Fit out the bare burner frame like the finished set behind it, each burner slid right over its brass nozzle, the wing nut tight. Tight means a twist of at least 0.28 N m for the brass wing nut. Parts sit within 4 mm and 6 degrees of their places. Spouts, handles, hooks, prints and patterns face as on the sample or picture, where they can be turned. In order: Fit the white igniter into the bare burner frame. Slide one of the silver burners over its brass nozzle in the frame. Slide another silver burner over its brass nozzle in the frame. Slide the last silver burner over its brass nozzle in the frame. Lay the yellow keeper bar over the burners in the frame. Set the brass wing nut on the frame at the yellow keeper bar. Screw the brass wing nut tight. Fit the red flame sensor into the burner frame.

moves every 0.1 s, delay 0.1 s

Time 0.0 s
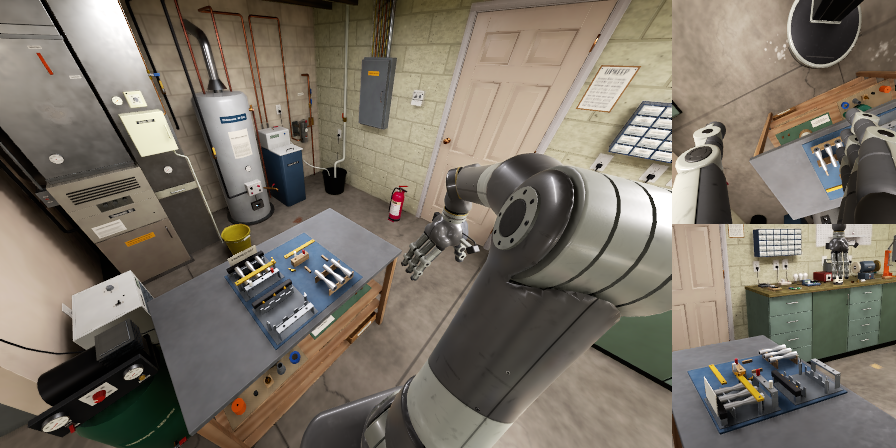C537 R580631373500600500404500473152t500408676i530590678m500590678r470590678e552528284

hold
B504500500
B515500500
B529500500
B542500500
B552500500
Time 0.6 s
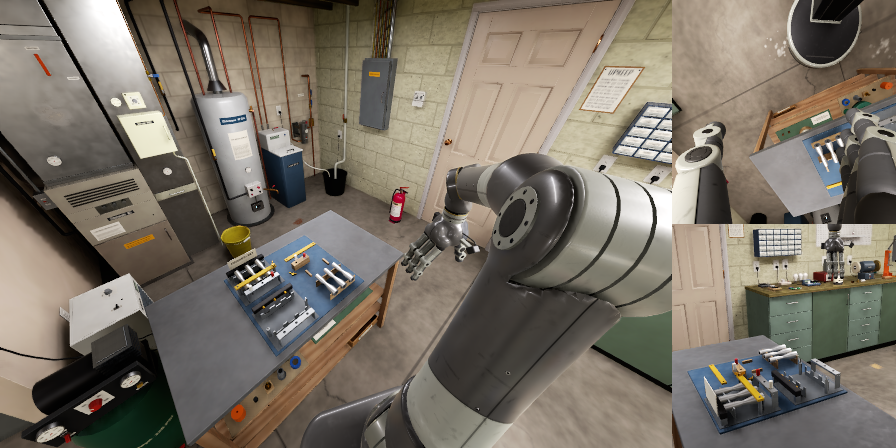C537 R579630373500600500404500473152t500408676i530590678m500590678r470590678e552528284

B557500499
B559500499
B556500500
B550500500
B540500500
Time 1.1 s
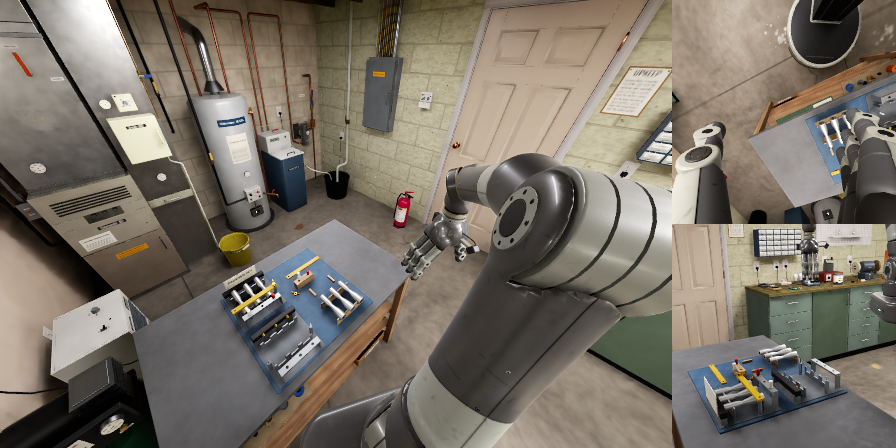C537 R580631373500600500404500473152t500408676i530590678m500590678r470590678e553528281

B529500500
B514500500
hold
hold
Ri500501500r500501500 B500500500
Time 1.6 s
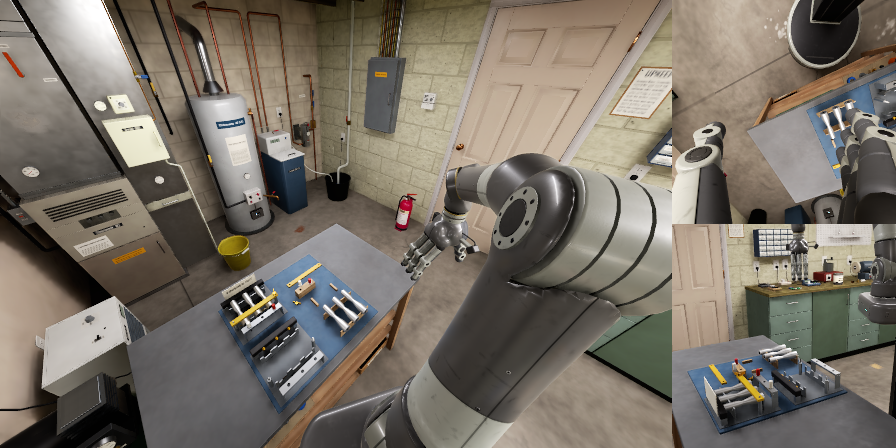C537 R579630373500600500404500473152t500408676i530590678m500590678r470590678e552528285

Ri500508497r500508497
Ri500517491r500517491
Ri500528483r500528483
Ri500523485r500523485
Ri500517488r500517488
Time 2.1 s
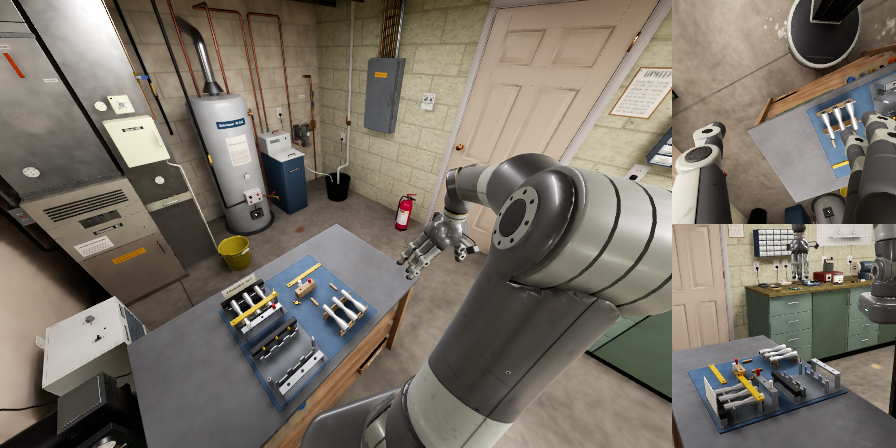C537 R579630373500600500404500473152t500407676i530612667m500590678r470612667e552528285

Ri500509493r500509493
hold
hold
R494502502500501500500t500506500m500494500
R487505505500503500500t500512500m500488500
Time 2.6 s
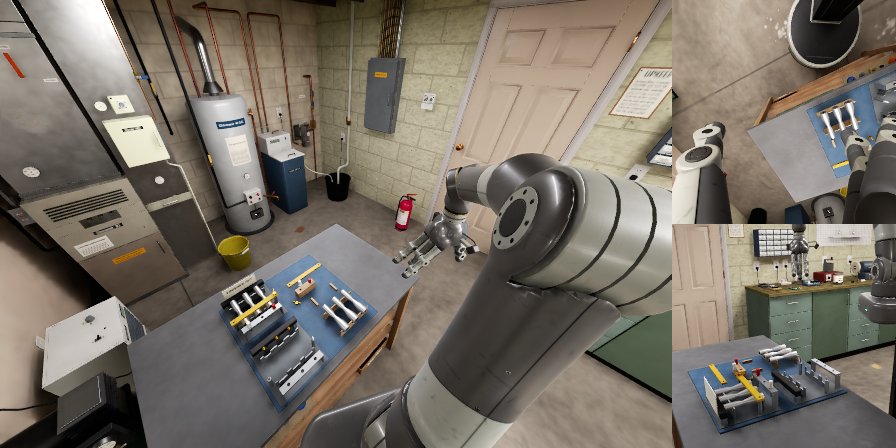C537 R579631373500600500404500473152t500409676i530623658m500589678r470623658e552528284

R477509508500505500500t500511500m500489500
R468513511500507501500t500510499m500490499
R460516514500509501500t500508499m500490499
R456518516500510501500t500507500m500489500
R454519516501510501500t500506500m500488500
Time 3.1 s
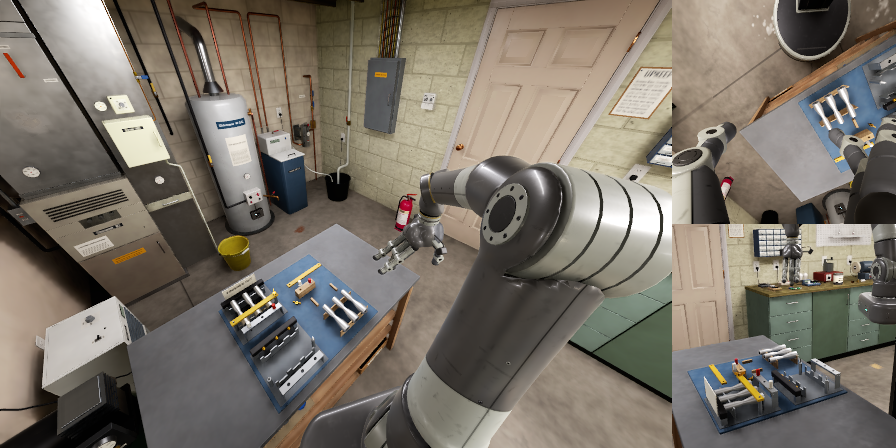C537 R560638380499600500401499488122t500424676i530623658m500570678r470623658e552529290

R454518516501510501500t500507500m500488500
R454518516501510501500t500507500m500488500
R454518516501510501500t500508500m500488500
R454518516501510501500t500508499m500488500
R454518516501510502500t500509500m500488500
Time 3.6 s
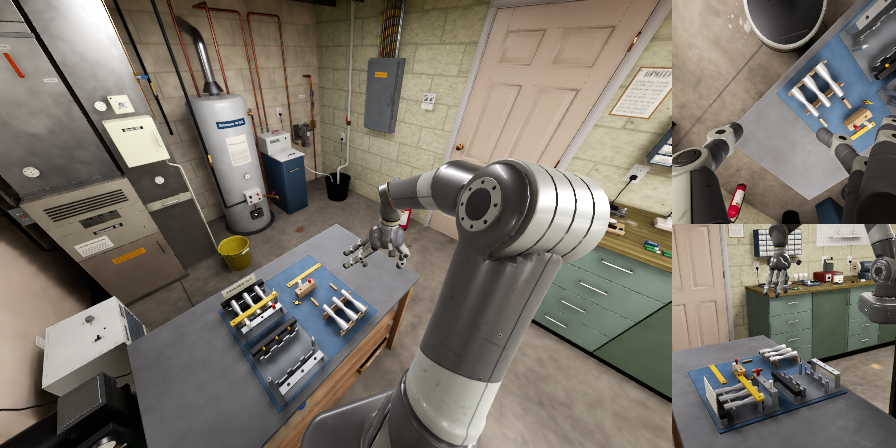C537 R534649388498600501400498508094t500434676i530623658m500551678r470623658e551533302

R455518516501510502500t500510500m500488500
R455518516501510501500t500510500m500488500
R454518516501510501500t500510500m500488500e493513528
R454518516501510501500t500509500m500488500
R455519516501510501500t500511500m500488500
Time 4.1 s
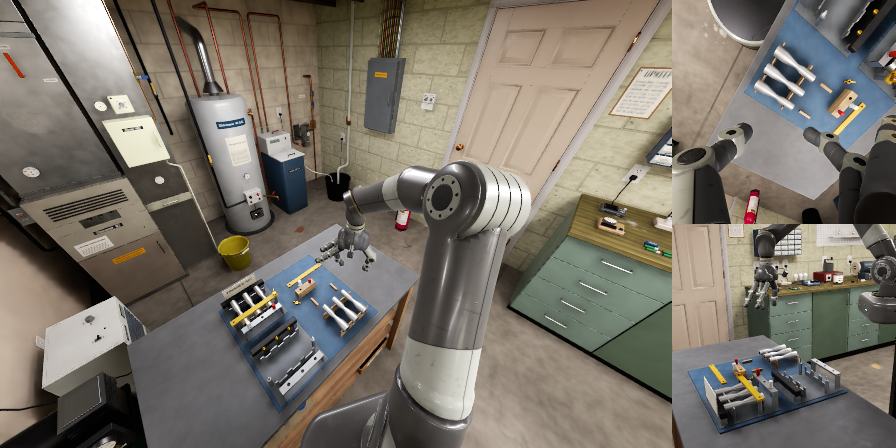C537 R509659397497600502404496527063t500447676i530623658m500533678r470623658e546540318

R455519516501510501500t500511500m500494500
R454518516501510502500t500512500m500495500
R455518516501510502500t500512500m500496500
R455518516502510501500t500512500
R454518516502510501500t500513500
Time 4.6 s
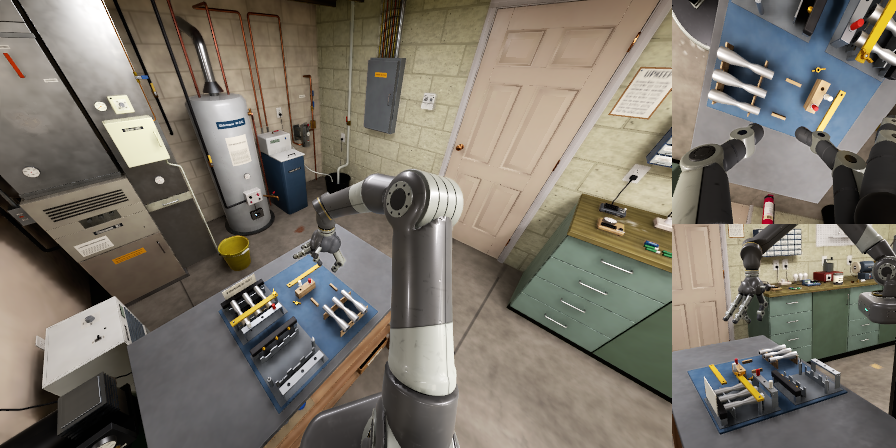C537 R486669404495600503410495544040t500462676i530623658m500525678r470623658e537548330

R454517516501510501500t500503499i500501499m500495499r500501499
R456518516501510501500t500511497i500498501m500482494r500498501
R458523516501511502500t500502500i500501498m500499500r500501498
R462527514501511502500t500510498i500501499m500491497r500501499
R474529509502510501500t500501501i500503497m500510503r500503497
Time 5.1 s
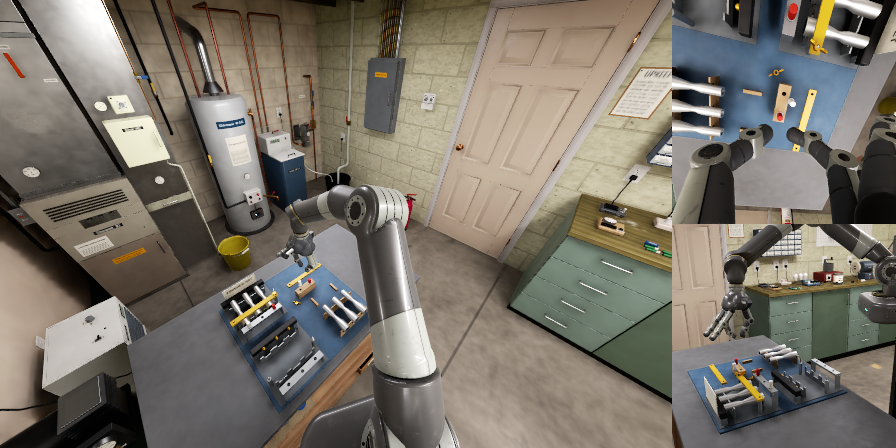C537 R461680412495600504421493561019t500473675i530619662m500515676r470619662e520561341

R488529505502509501500i500503497r500503497
R497522502501507501500
R501513501501504501500i500507494r500507494
hold
Ri500508493r500508493
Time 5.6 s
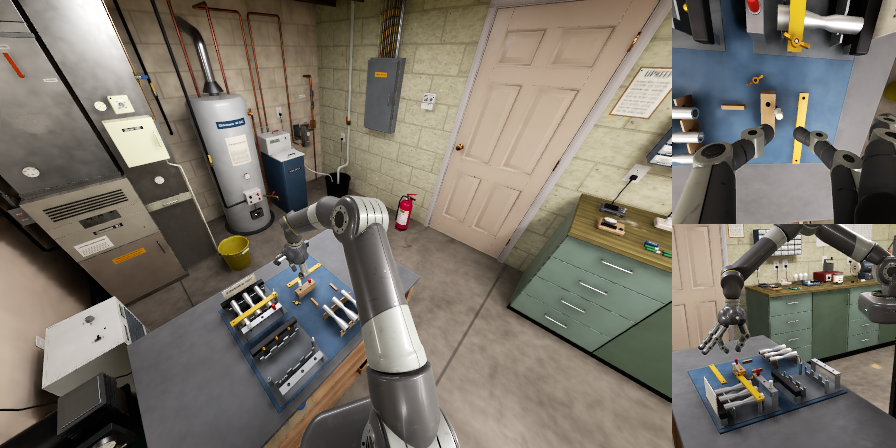C537 R456692414494600506430492571025t500474676i530620661m500523678r470620661e513570346

Ri500503497r500503497
hold
R500501500
R500506500
R500513500e502509506
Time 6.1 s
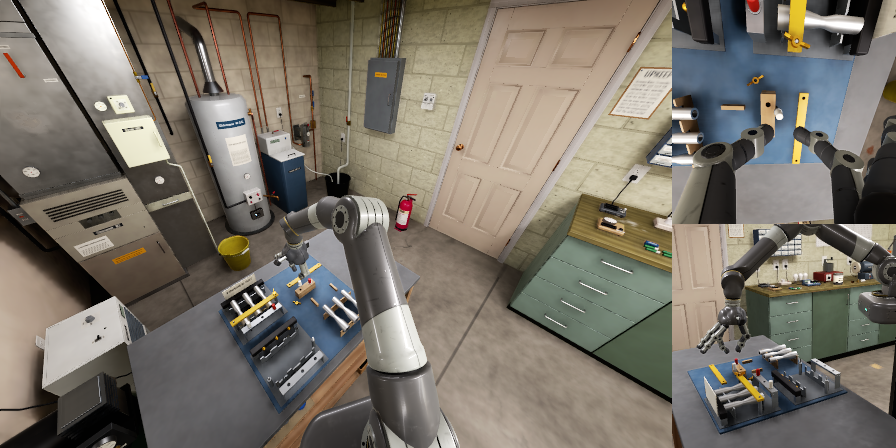C537 R456693414494600507430491570026t500474676i530625657m500523678r470625657e513570346

R500522501e501514508
R500528501
R500526500
R500520500
R501516500
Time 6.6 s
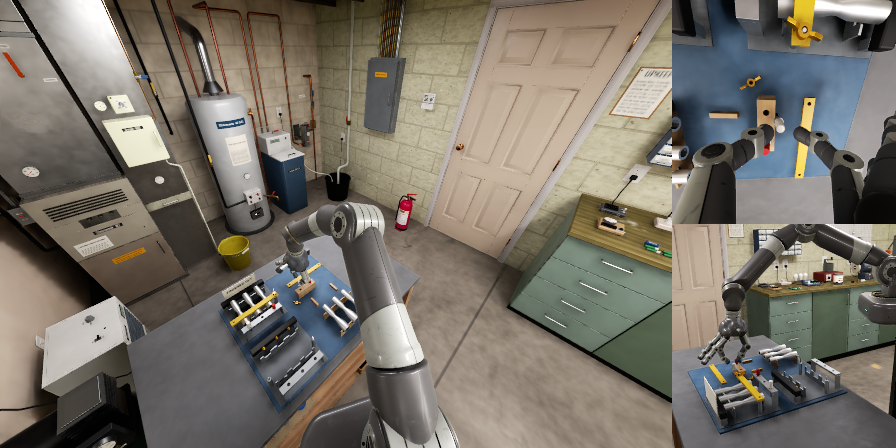C537 R456704414494600506430492570026t500474676i530625657m500523678r470625657e512576349

R501512500t500504500m500496500
R500508500t500505500m500495500
R500504500m500495500
Rt500505500m500495500
Rt500502500m500499500
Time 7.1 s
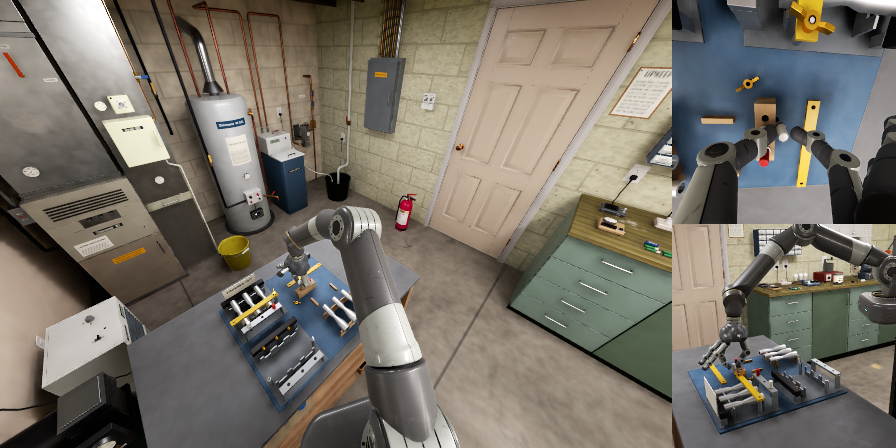C537 R456709414494600507430491570017t500479676i530625657m500518678r470625657e511580351

Rt500503499i500498502m500495498r500498502
Rt500502500i500500501m500498500r500500501
Rt500502499i500499501m500496499r500499501
Rt500505498i500496503m500492497r500496503
R500499500t500508497i500492506m500487495r500492506
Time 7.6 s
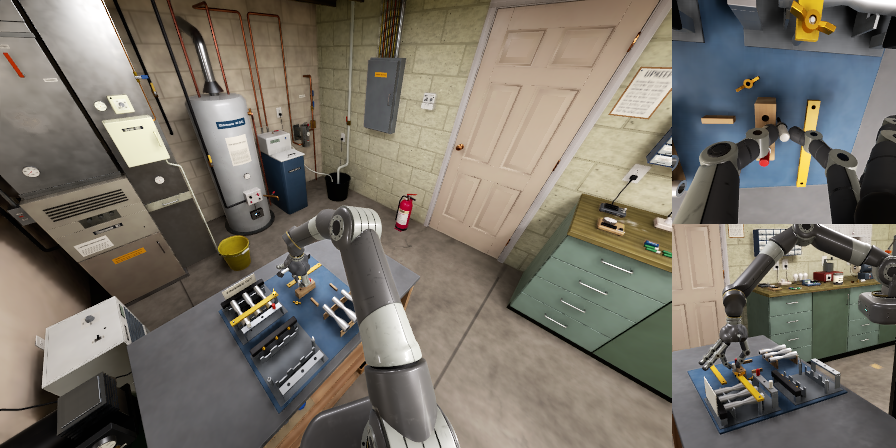C537 R456709414494600507430491570011t500481675i530623659m500515678r470623659e511580351

R500494500i500492507r500492507
R500487500i500494504m500489496r500494504
R500479500t500508497i500496502m500490496r500496502
R500474499i500496503r500496503
R500466497i500492505r500492505
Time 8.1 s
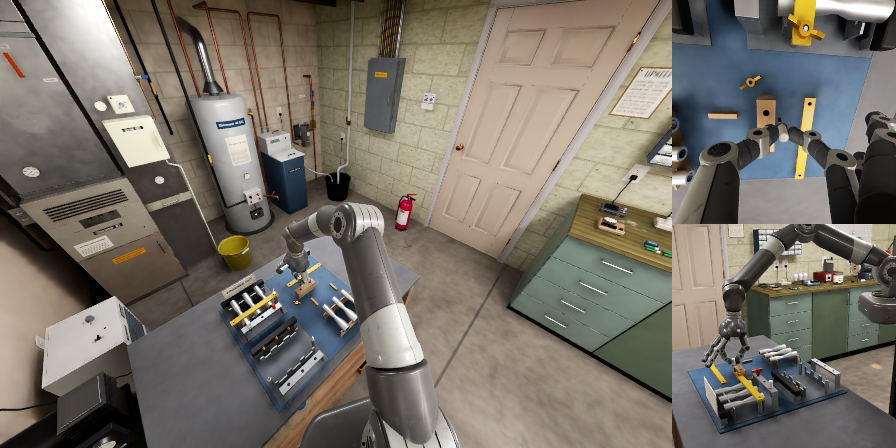C537 R456703414494600507430491570009t500482675i530610669m500514677r470610669e512577350

R500462492
R501468476i500497502r500497502
R502479458i500498501r500498501
R502490449
R502497447
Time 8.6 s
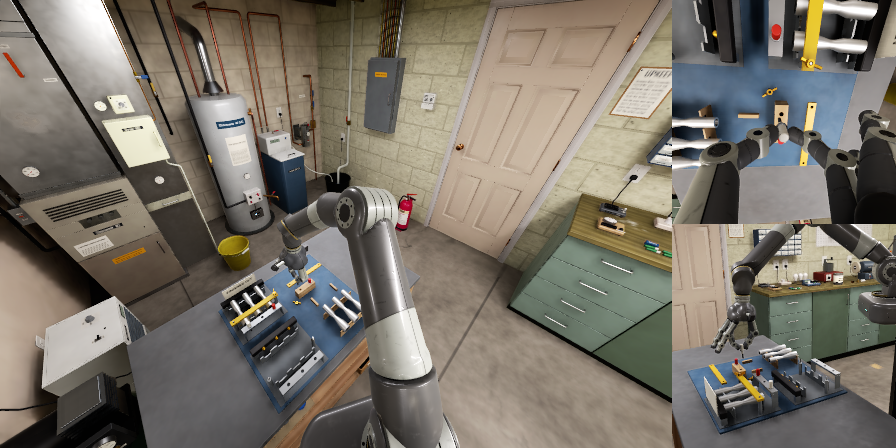C537 R457687398494600507430491570009t500482675i530603673m500514677r470603673e515557337

R502500447i500498501r500498501e504477479
R503500447e503479478
R503500446e499479476
R502500446
R502500446
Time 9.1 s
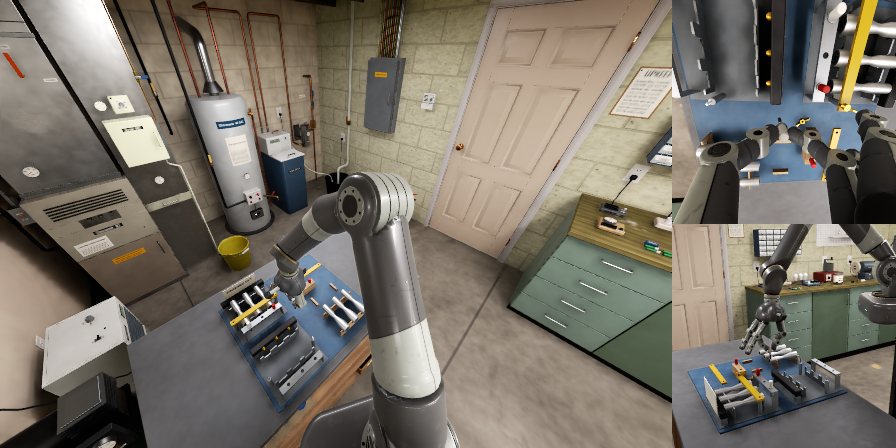C537 R458687369494600507430490570009t500482675i530601674m500514677r470601674e516545323

R502500447
R502500447
R502500447
R502500446499500500500
R502500446
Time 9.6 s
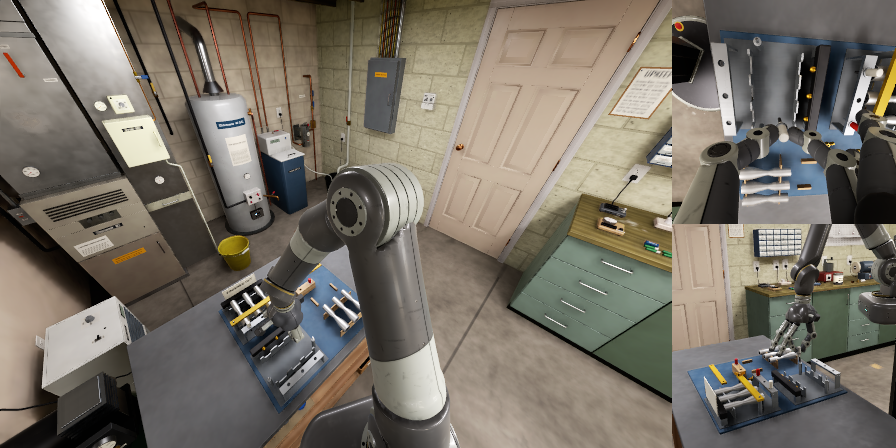C537 R460687339494600507430491570009t500482675i530601674m500514677r470601674e513536308

R502501447
R502502449
R502507457
R502512467
R501513482
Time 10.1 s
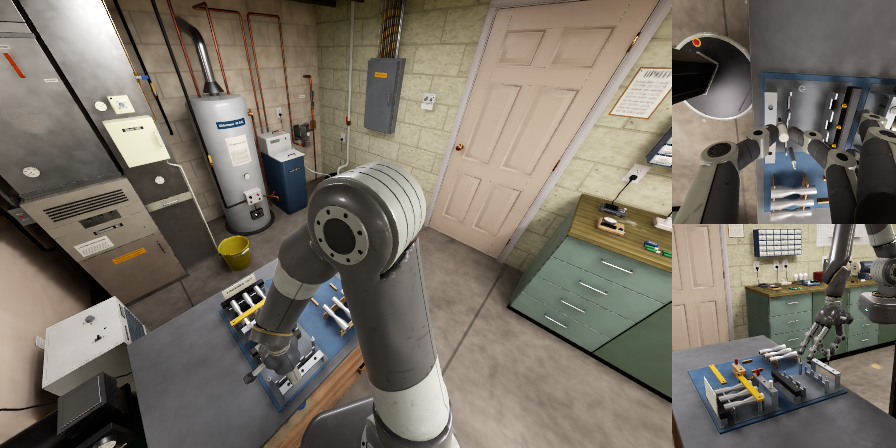C537 R462689315494600507430491571009t500482675i530601674m500514677r470601674e509532297

R500510493
R500506499
hold
hold
hold
hold
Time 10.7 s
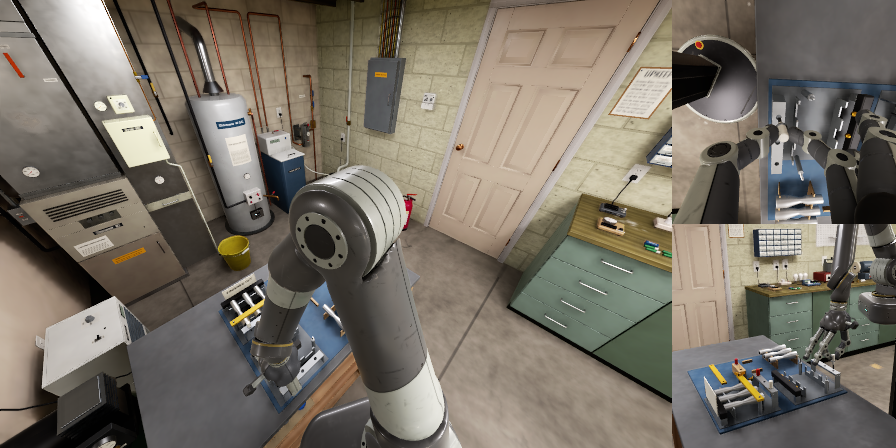C537 R462693312494600506430491571009t500482675i530601674m500514677r470601674e504533297

hold
hold
R500499501
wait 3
R501504499502500501500
R502507498504500502500
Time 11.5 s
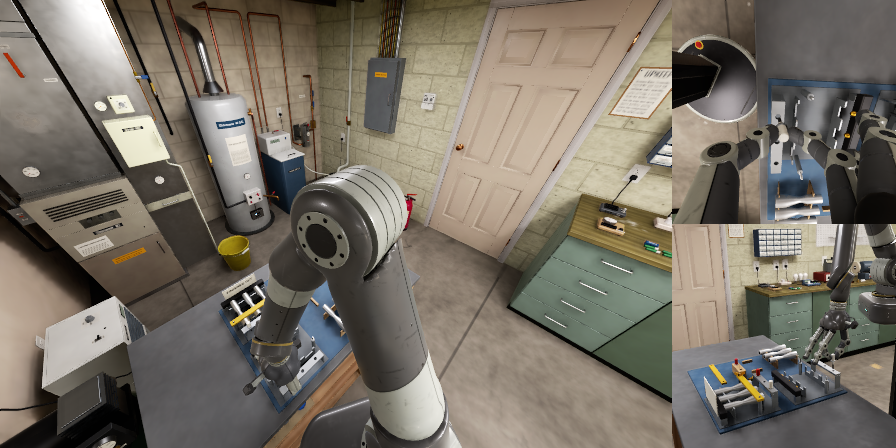C537 R462693312493599508430490570009t500482675i530601674m500514677r470601674e503533296

R501510498503500502500
R500511499
R501512500501500501500
R501510500
R500508499
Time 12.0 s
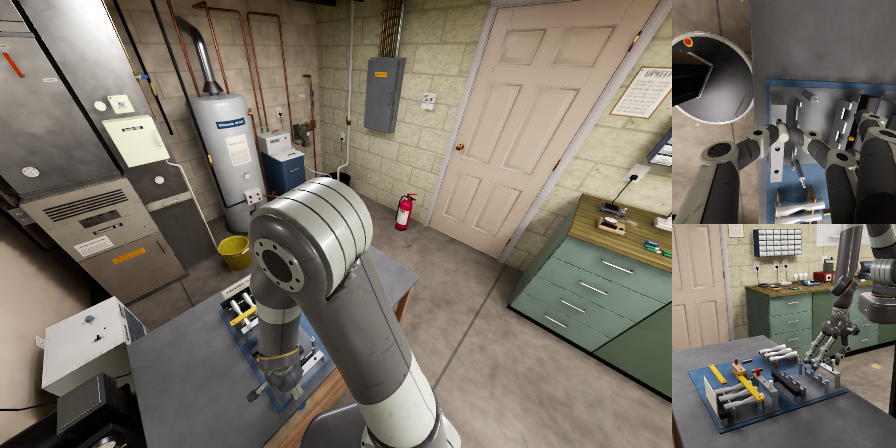C537 R462699312491599511430486570009t500482675i530601674m500514677r470601674e493536291

R500507500
R500507500
R500506500t500506498i500499500m500493497r500499500
R500504500t500502499m500497499
R501502501t500499500i500501500m500501500r500501500
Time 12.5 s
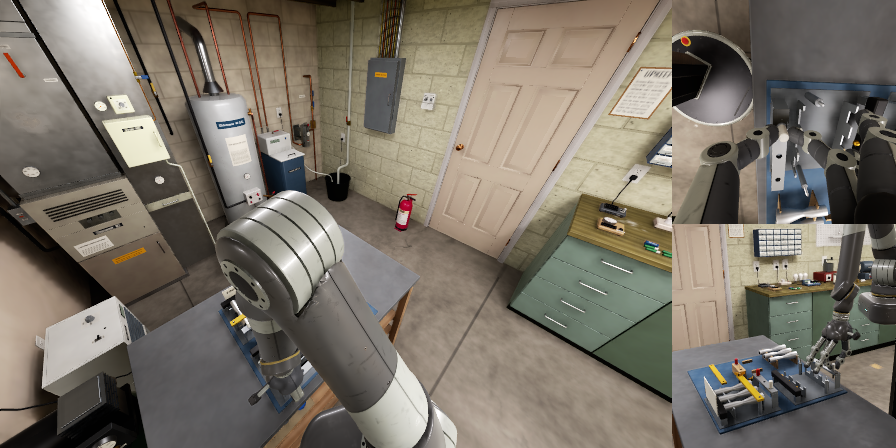C537 R462703312491599511430486570009t500482675i530600674m500514677r470600674e488538289

Rt500498500m500502500
R500500500t500497500m500503500
Rt500496500i500499500m500504500r500499500
hold
Rt500498500i500505497m500503500r500505497
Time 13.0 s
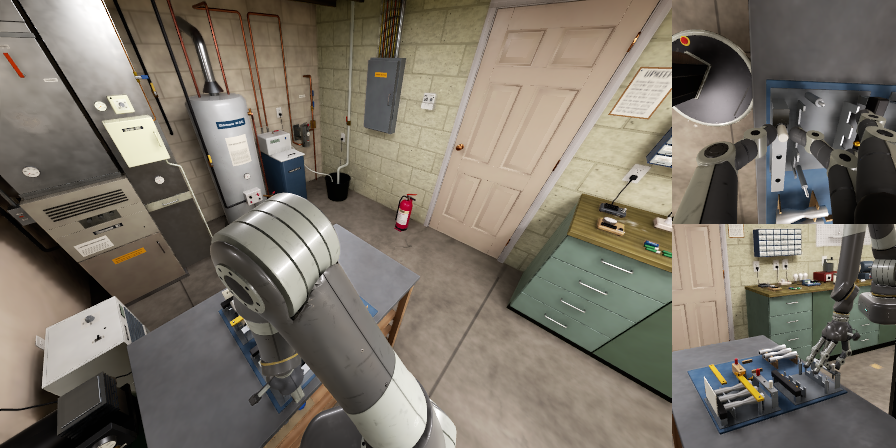C537 R462703312491599511430486570018t500477675i530600674m500519677r470600674e486538289

R500498500i500514491m500503500r500514491
R500494500499500499500t500499500i500515490r500515490
R500490500498500498500i500513491m500502501r500513491
R502489503498499498500i500512491r500512491
R505489506497497499500i500508493r500508493
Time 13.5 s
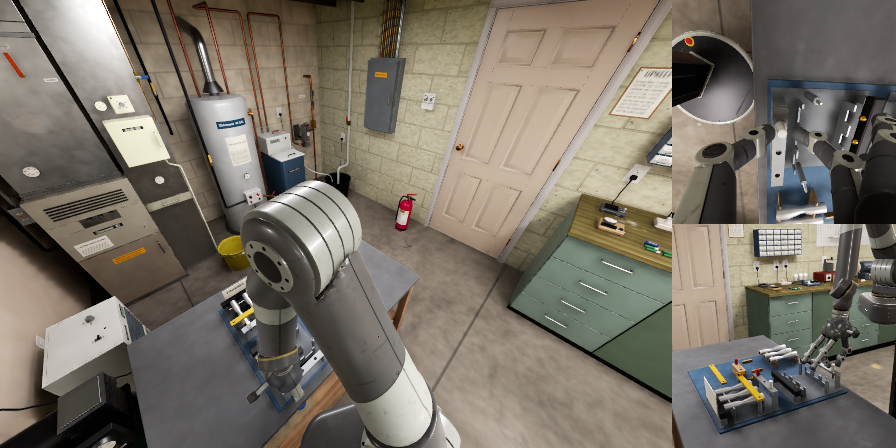C537 R462700312493599509430488570022t500476675i530618663m500522678r470618663e492537293

R505489508497496499500i500505496r500505496
R506489510497496499500i500504496r500504496e525496512
R509491513498494501500t500497501i500504496m500503500r500504496e523496509
R514495520499490503500i500502498r500502498e524498512
R519499526500487504500t500497500e526500516
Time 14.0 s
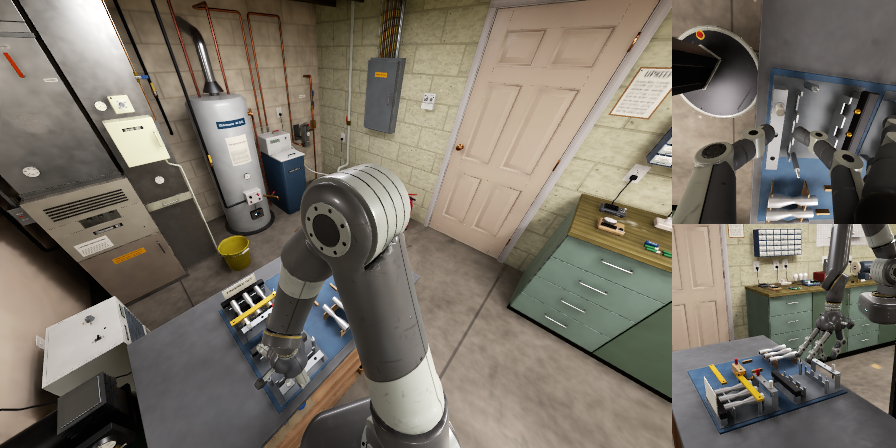C537 R467694319491600505422490561026t500474676i530625657m500524678r470625657e509534303

R519501526500487505500e528503518
R518500524500489505500e530504518
R517500523500489504500e532505518
R517500524500488504500e534507519
R518501525500488505500e537508518
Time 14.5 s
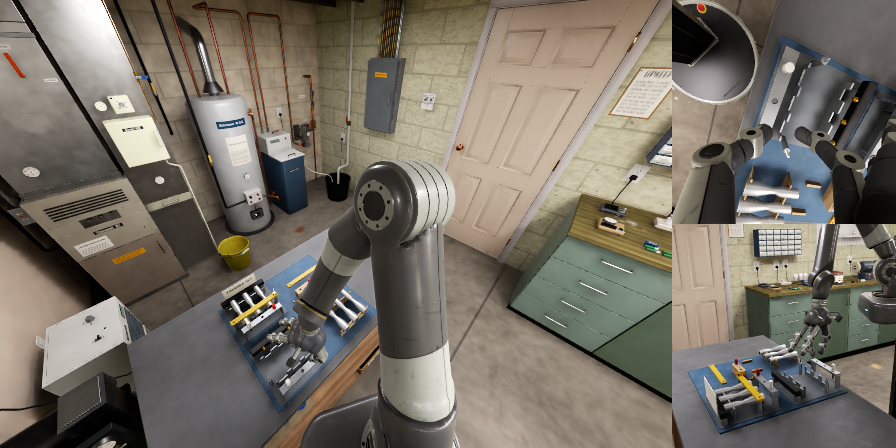C537 R476694333482598501411483541029t500473676i530625657m500525678r470625657e526537313

R519501525500488505500e539510517
R520500527500487505500e542513516
R521500530500486505500e545515516
R523500532500484506500e550520515
R524500534500483506500e554525514
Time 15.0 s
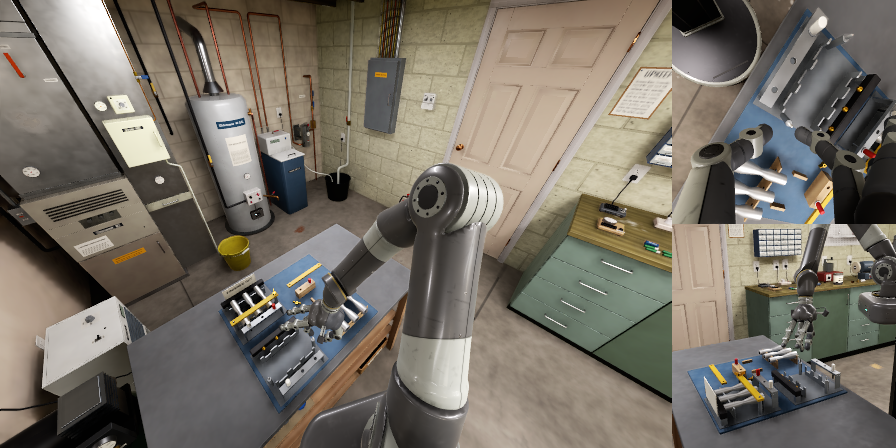C537 R487694349473596495405474517029t500473676i530625657m500525678r470625657e550545322

R525500535500483507500e553529512
R525501535500484507500e549531510
R524501534501484506500e543532509
R524501535501483506500e536533510
R524501535500483506500
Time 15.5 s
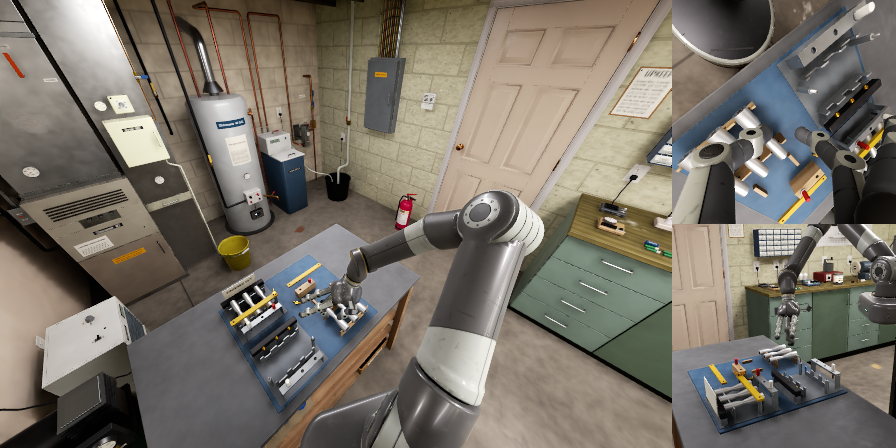C537 R499694366465593486408463489029t500473676i530625657m500525678r470625657e572558327

R524501535500483506500
R524501535500483506500
R523501534500483506500
R522502533500483506500
R520505530500484506500
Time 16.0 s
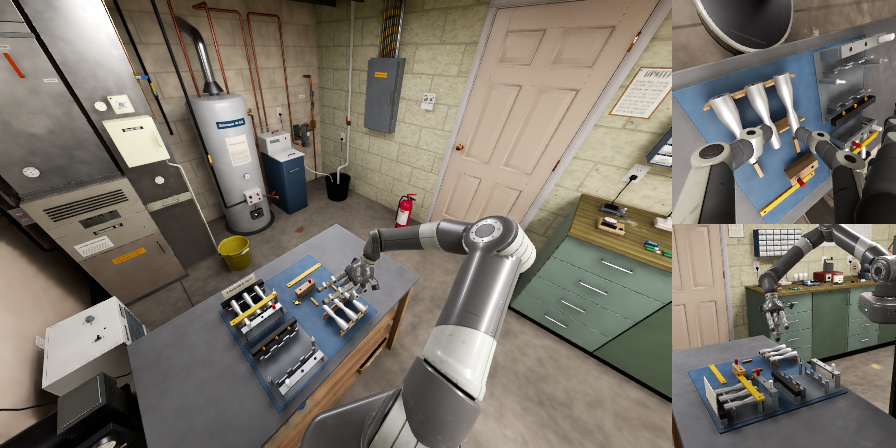C537 R512694385460588473421452461029t500473676i530625657m500525678r470625657e584577334

R515512524500484505500
R511518517501484505500e497533517
R505517509501488504500e499528512
R501513503500493502500e498516507
R499507500500496500500e497506504
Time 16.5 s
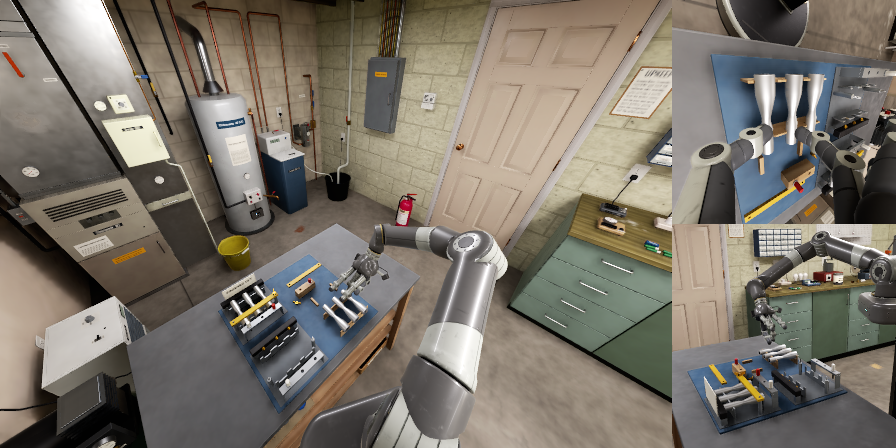C537 R518702395460584462440445442029t500473676i530625657m500525678r470625657e583595344

hold
hold
hold
R501505499
R501512499
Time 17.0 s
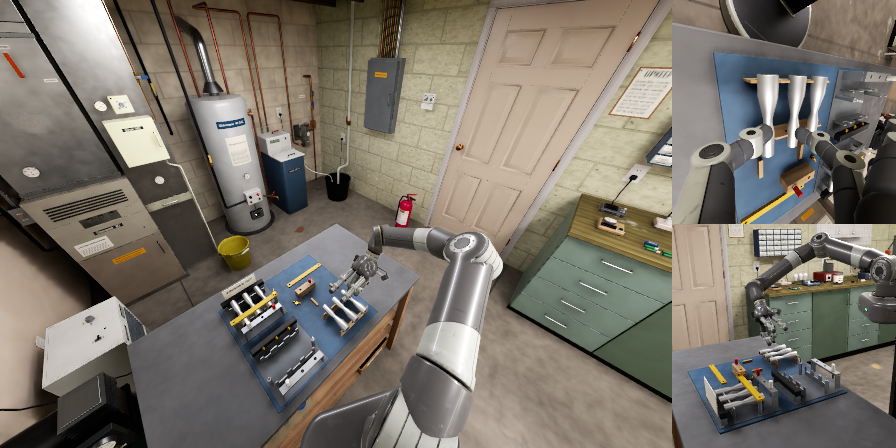C537 R518704395462584461441445441029t500473676i530625657m500525678r470625657e583596345

R501517499
R501519499
R500517499501500500500
R500513499t500504500m500495500
R500508499t500511500m500488500
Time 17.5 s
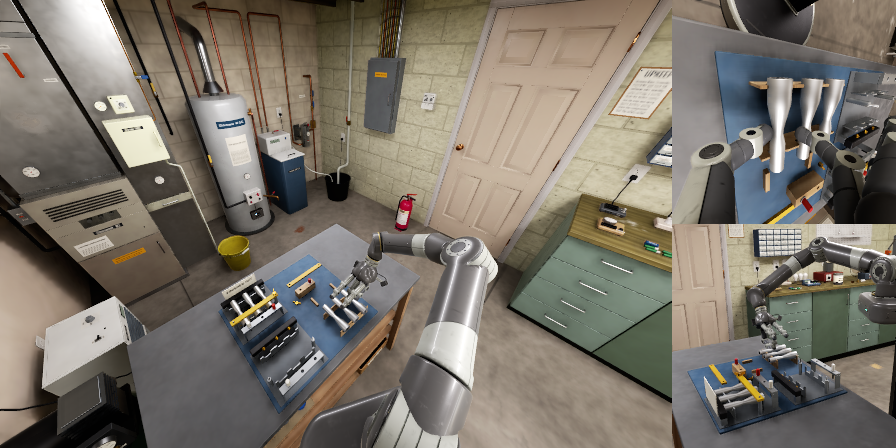C537 R519713394461584462441446441028t500473676i530625657m500524678r470625657e582601346

R500504500t500505500m500496499
Rt500507498i500497503m500489496r500497503
Rt500515494i500493506m500477489r500493506
Rt500524489i500493506m500465481r500493506
R500500500t500525488i500492506m500465480r500492506
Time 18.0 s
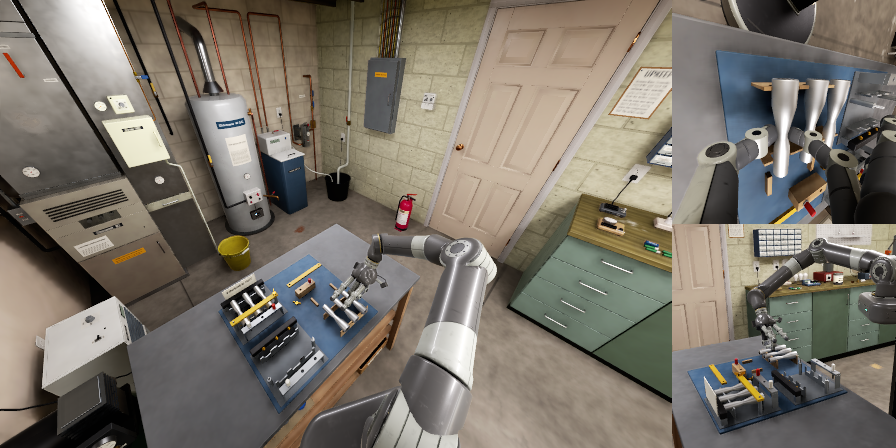C537 R519714394461584462441446441009t500481675i530619662m500513676r470619662e582602346

Rt500526487i500492506m500465480r500492506
Ri500492506r500492506
R500499500t500525488i500492505r500492505
R500494500i500492505r500492505
R500487499i500492505r500492505
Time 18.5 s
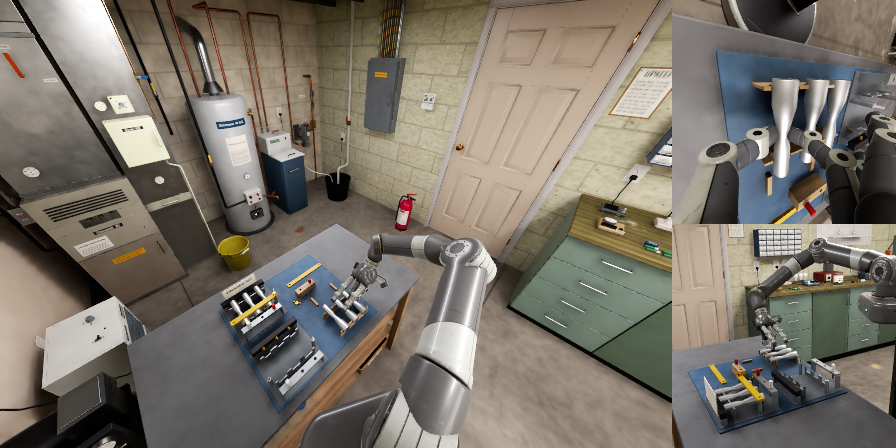C537 R519713394461584462441446441008t500481674i530609669m500513676r470608669e582602346

R500478499i500492505r500492505
R499469499
R492463494
R484463486e502475489
R473475477
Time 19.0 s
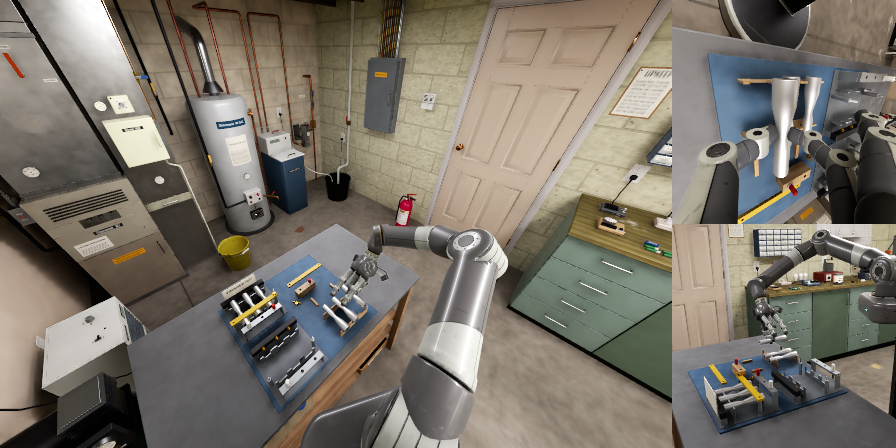C537 R516698392461584462441446440008t500481674i530600675m500513676r470600675e583592343

R466489470499500500500
R462497467
R461499466
R461499466
R462500466
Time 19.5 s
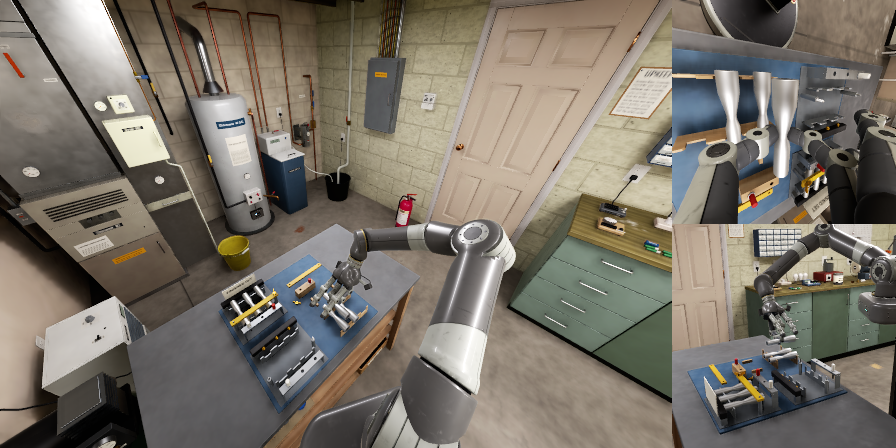C537 R497693375462584462440446441008t500481674i530600675m500513676r470600675e581583340

R461500466499500500500
R461499466e489496505
R462499466
R462499467
R461499467
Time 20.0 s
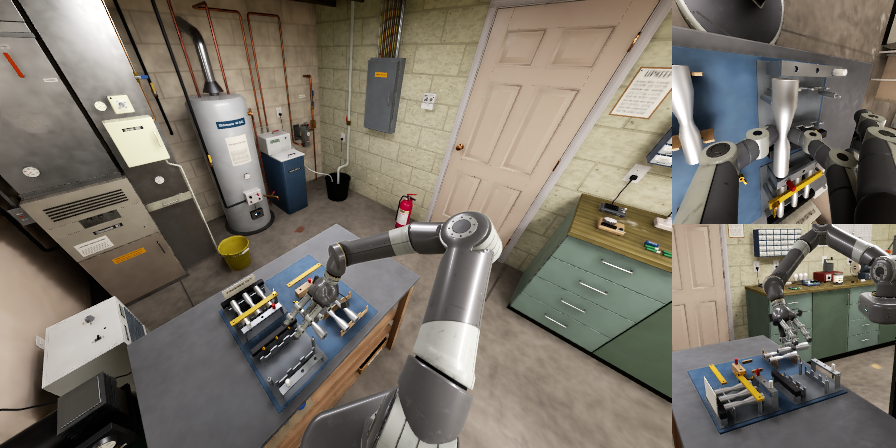C537 R474693354462584461440446441008t500481674i530600675m500513676r470600675e572579343

R462500466
R462500466500500500500
R462500466
R463505467
R466511471
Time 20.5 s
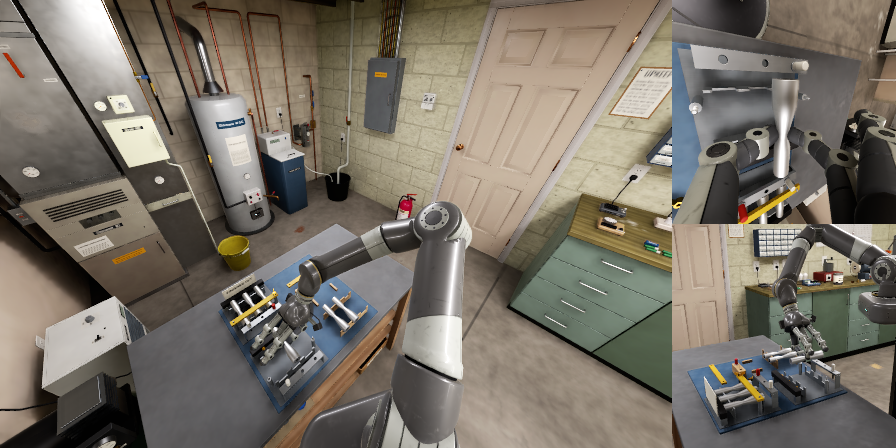C537 R455694336463584461440446441008t500481674i530600675m500513676r470600675e560576347

R477519480499500500500
R489525490
R497521497
R500512500
R500505500
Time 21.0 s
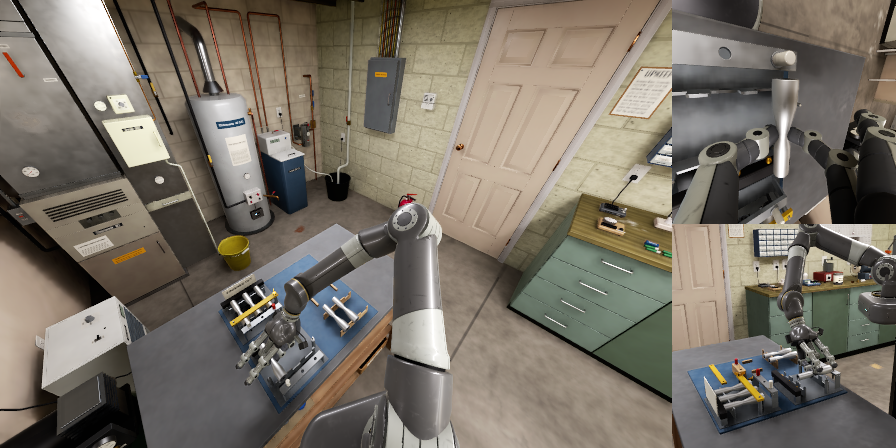C537 R446704328463584460440446442008t500482674i530600675m500513676r470600675e546582353

hold
hold
hold
R502505500
R504510500
R503513500
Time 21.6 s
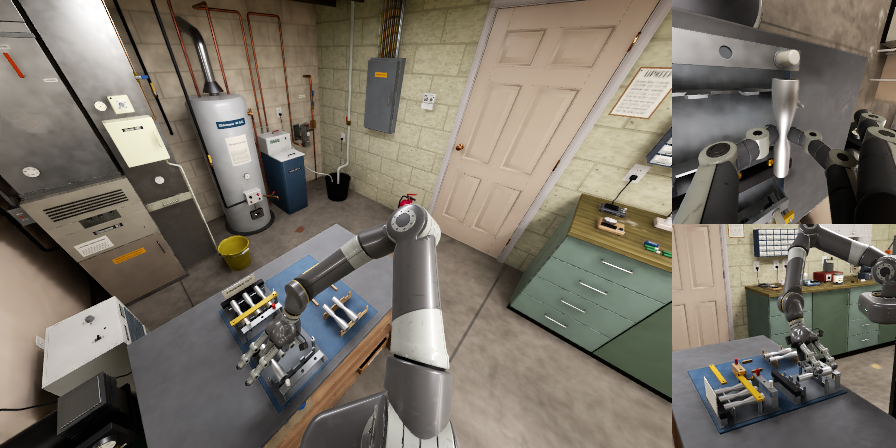C537 R447706329463584460440446442008t500482674i530600675m500513676r470600675e546582354

R502513500
R500512500
R499510501
R497506503
R495502505
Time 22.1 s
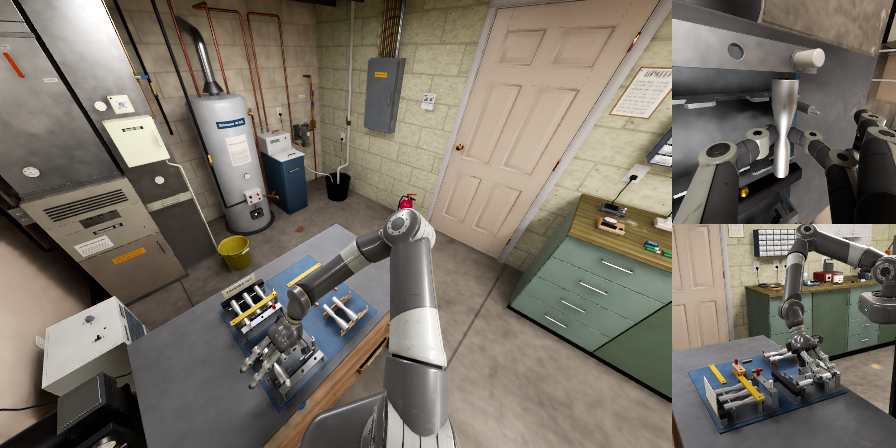C537 R447713329463584460440446442008t500482674i530600675m500513676r470600675e545587355

R495500506
R496500505t500519492m500472486
Rt500507497m500490496
Rt500499500m500501500
Rt500498500m500502500
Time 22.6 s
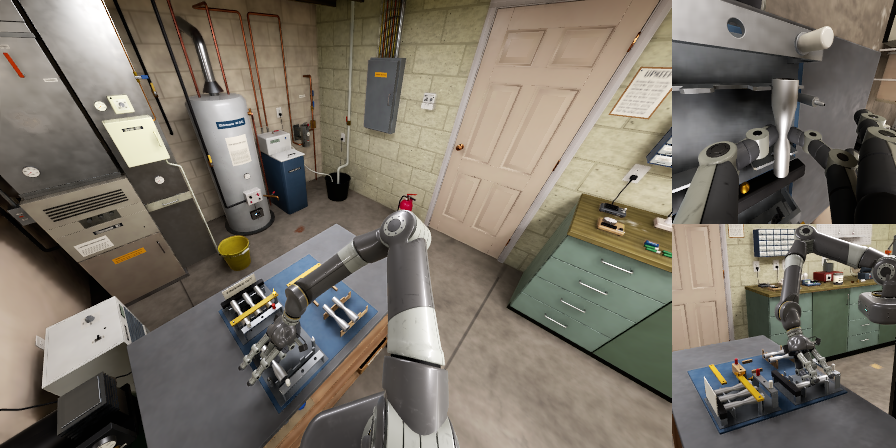C537 R445713331463584460440446442010t500481675i530600675m500514676r470600675e543588356

Rt500497500m500502500
Rt500496500m500503500
Rt500494500i500512493m500507500r500512493
Rt500496501i500515491m500507501r500515491
Rt500497501i500514491r500514491
